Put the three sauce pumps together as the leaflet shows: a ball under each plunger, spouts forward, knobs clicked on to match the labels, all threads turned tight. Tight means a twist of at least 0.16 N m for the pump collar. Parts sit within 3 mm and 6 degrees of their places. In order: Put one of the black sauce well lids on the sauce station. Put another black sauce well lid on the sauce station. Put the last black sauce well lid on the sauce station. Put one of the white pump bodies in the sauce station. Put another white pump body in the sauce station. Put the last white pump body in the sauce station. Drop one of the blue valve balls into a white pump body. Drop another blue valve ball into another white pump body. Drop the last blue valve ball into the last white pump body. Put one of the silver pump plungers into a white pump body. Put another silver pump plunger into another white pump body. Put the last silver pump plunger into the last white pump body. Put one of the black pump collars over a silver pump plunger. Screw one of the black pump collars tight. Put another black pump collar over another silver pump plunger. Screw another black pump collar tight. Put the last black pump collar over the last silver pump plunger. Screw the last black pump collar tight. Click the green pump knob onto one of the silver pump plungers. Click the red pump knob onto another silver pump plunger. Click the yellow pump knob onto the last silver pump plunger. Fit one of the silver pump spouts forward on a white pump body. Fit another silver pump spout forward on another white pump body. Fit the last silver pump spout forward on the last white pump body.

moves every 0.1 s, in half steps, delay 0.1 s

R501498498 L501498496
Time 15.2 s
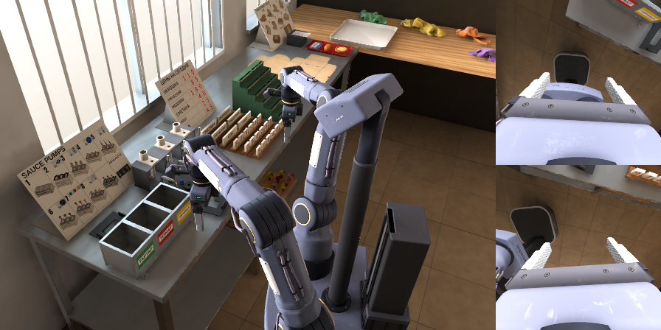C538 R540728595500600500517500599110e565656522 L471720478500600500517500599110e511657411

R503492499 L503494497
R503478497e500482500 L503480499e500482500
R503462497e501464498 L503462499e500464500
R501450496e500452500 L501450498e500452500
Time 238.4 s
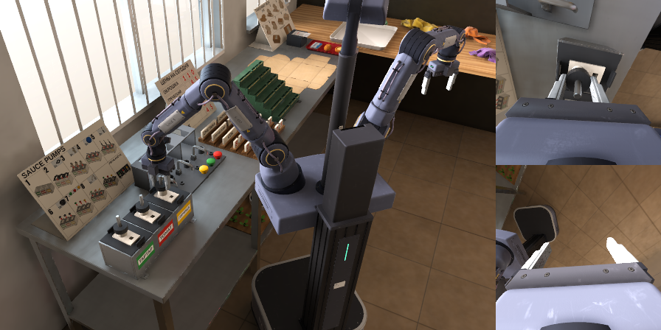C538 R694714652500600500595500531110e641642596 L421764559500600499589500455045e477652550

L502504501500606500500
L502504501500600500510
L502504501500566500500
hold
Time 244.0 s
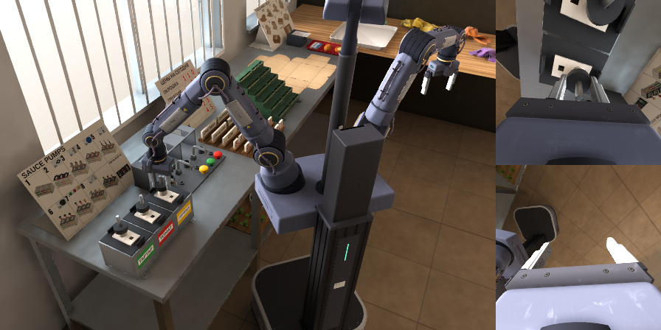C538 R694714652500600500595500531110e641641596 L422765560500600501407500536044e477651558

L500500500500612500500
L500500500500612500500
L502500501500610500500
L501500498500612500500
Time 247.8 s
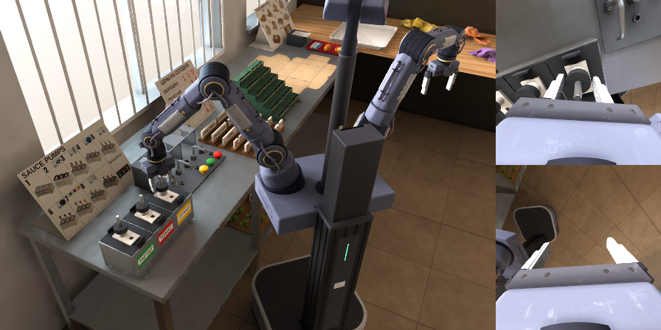C538 R694714652500600500595500531110e641642596 L422765559501600500572499570055e476652553

L502498501500388500500
L501500498500386500500e499500502
L500500500500386500500
L501500498500388500500
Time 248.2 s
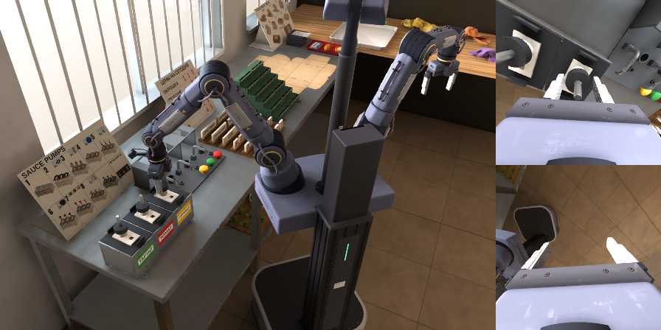C538 R694714652500600500595500531110e641642596 L422765560500600500500500600055e476651555

L500500500500388500500
L500498500500388500500
L500498500500388500500
L500498500500388500500
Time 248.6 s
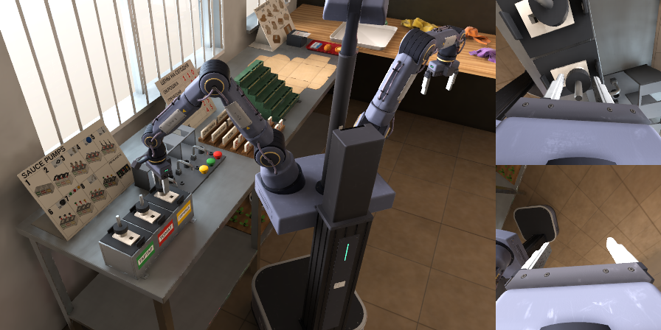C538 R694714652500600500595500531110e641642596 L422765560500600500421500562055e476651557

L501500498500388500500
L500500500500386500500
L502500501500388500500
L500500500499388502500
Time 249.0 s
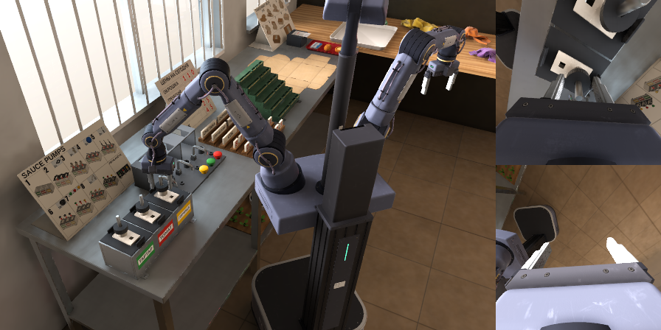C538 R694714652500600500595500531110e641642596 L421765560500600500400500497055e476651559

L501500498499386502500e501498503
L501498498500390500500
L501498496500396500500
L500500500500430500500
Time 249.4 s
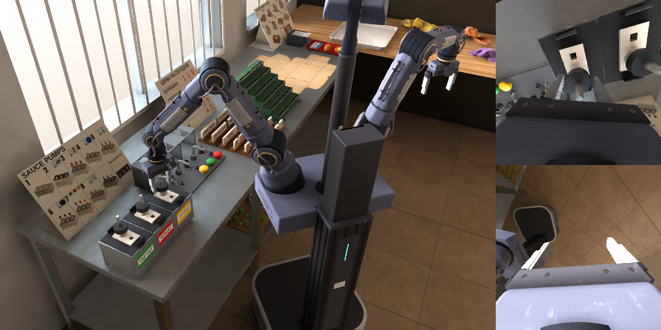C538 R694714652500600500595500531110e641641596 L422765559500600500431500427055e476651560

hold
hold
L500498500500500500477
hold
hold
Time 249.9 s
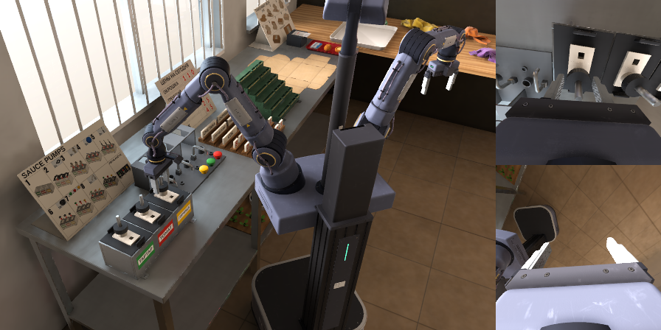C538 R694714652500600500595500531110e641641596 L421765560500600500457500410055e476651561

hold
hold
hold
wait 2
L502500501502546501500
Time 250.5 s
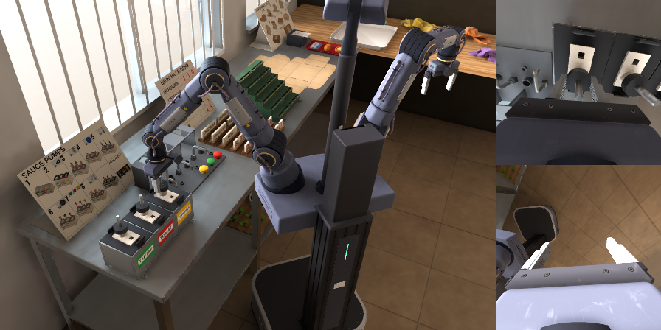C538 R694714652500600500595500531110e641641596 L421765560500600500457500410044e476651561

L502500501502590501500
L502500501500612500500
L501500498500612500500
L501500498502612501500
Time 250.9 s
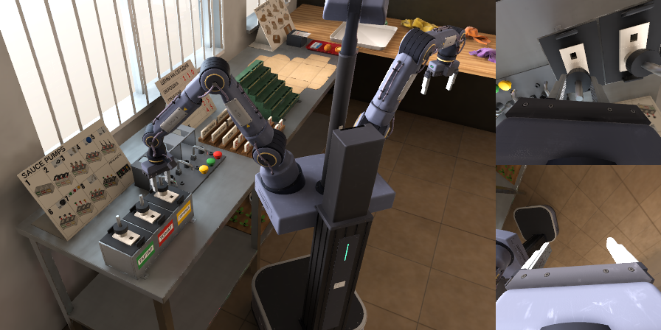C538 R694714652500600500595500531110e641641596 L422765560500600500419500441044e476651560

L501500498500610500500
L500500500500612500500
L500500500500612500500
L500500500500612500500
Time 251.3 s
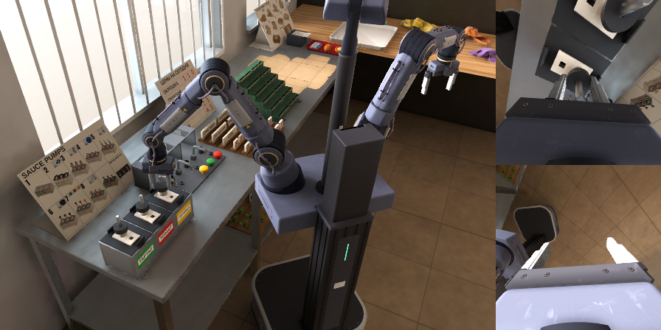C538 R694714652500600500595500531110e641641596 L422766560500600500401500516044e476651558

L500500500500612500500
L500500500500614500500e499502485
L500500500500614500500
L500500500500610500500
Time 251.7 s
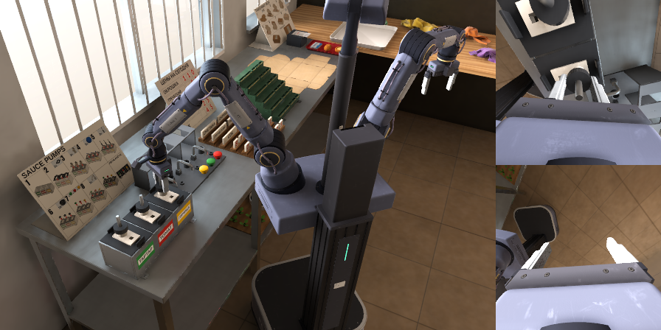C538 R694714652500600500595500531110e641641596 L422766560500600500443500582044e476651556

L500500500500610500500
L500500500500614500500
L500500500500614500500
L500500500500614500500
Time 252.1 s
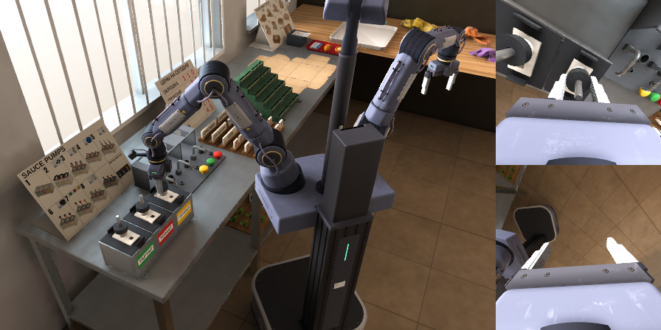C538 R694714652500600500595500531110e641641596 L422766560500600500518500598044e476651554

L500500500500614500500
L500500500500614500500
L500500500500614500500
L500500500500612500500e500504483
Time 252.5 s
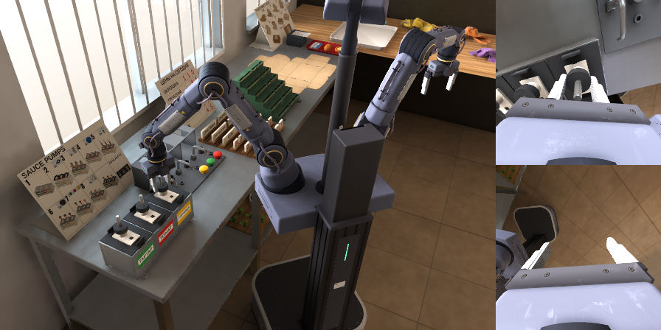C538 R694714652500600500595500531110e641641596 L422766559500600500583500555044e476652552

L500500500500612500500
L500500500500612500500
L500500500500614500500
L500500500500612500500
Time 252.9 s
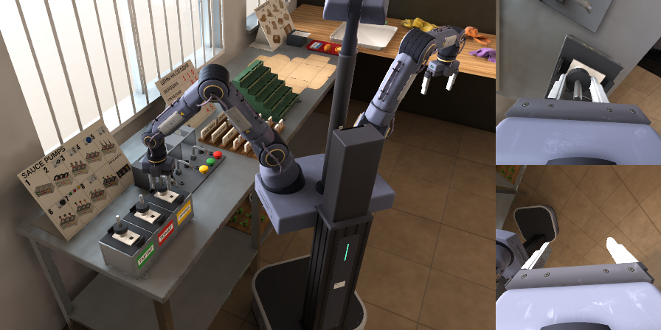C538 R694714652500600500595500531110e641641596 L422766559500600499595500469044e476652549

L502500501502610501500
L502500501502612501500
L502500501500606500510
L500500500500568500500
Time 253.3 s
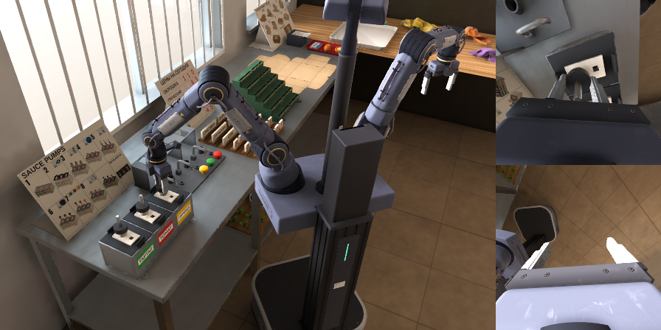C538 R694714652500600500595500531110e641641596 L422766559500600500554500416044e476652548

L500500500500528500500
hold
hold
hold
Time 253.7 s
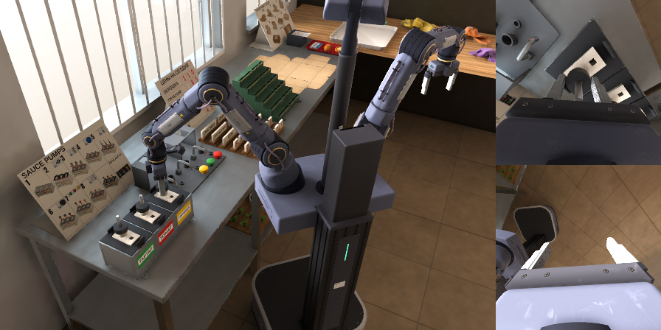C538 R694714652500600500595500531110e641641596 L422766560500600499526499403054e476653547

hold
hold
L501500498500456500500
L501500498500412500500
L500498500500390500500
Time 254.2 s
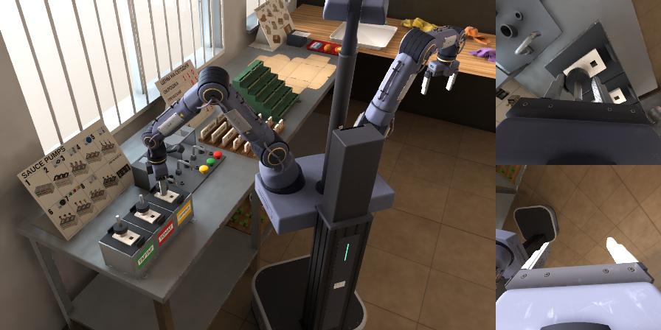C538 R694714652500600500595500531110e641641596 L422766559500600499552499415054e476653548

L502498501500386500500e500498506
L502500501500386500500
L501500498500390500500
L500500500500388500500
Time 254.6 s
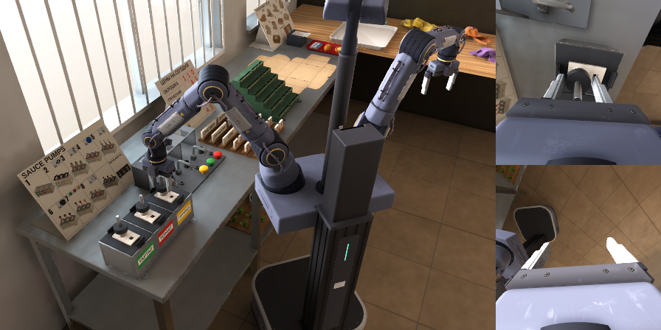C538 R694714652500600500595500531110e641641596 L422766560500600499595500469054e476652549

L500498500500386500500
L502500501500386500500
L500498500500386500500
L502500501500388500500
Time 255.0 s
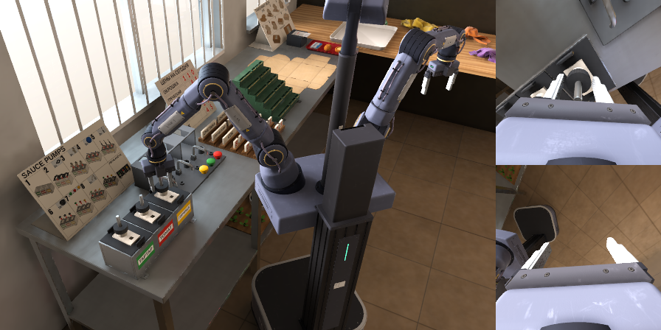C538 R694714652500600500595500531110e641641596 L422766560500600500589500546054e476652552

L500498500500388500500
L503500499500388500500
L501500498500388500500e501500503
L500500500500388500500
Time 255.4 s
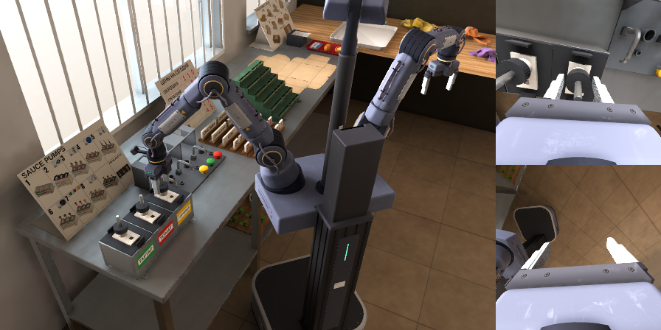C538 R694714652500600500595500531110e641641596 L422766560500600500530500595054e476651554

L500498500500386500500
L500498500500388500500
L501500498500390500500
L500500500500390500500
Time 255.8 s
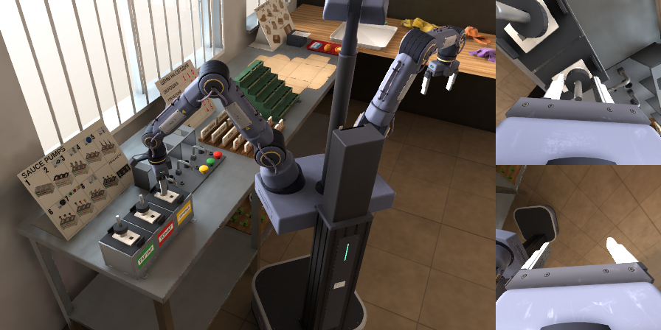C538 R694714652500600500595500531110e641642596 L422766560500600500452500588054e476651555

L500500500500388500500
L500498500500390500500
L501498498500388500500
L501500498499386502500
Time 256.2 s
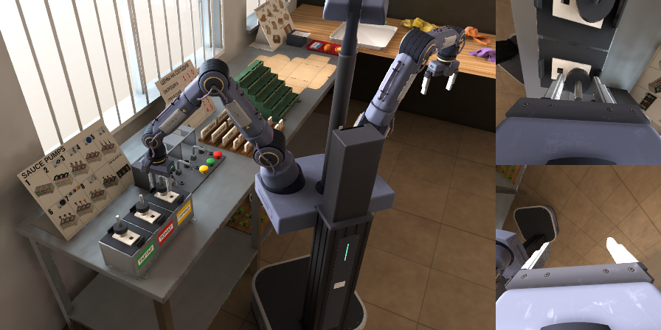C538 R694714652500600500595500531110e641642596 L422766560500600500404500527054e476651558

L501500498499388502500
L502500501500390500500e501498504
L502498501502388501500
L500500500500388500500
